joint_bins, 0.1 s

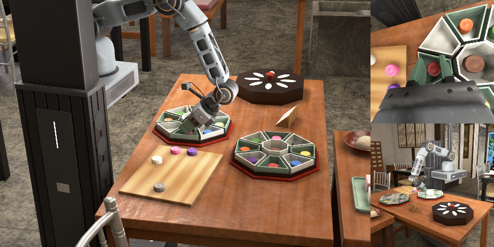R joints 92 64 91 -6 70 -3, 30 -340 53, -7 70 -71, 99 10 0, 31. Torso joints 545. Base. Camera -1519 -919 834, 85 32 -42, 34 -94 -2

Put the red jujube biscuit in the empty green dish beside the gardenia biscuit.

128 129 127 128 128 128 126 128 128 128 128
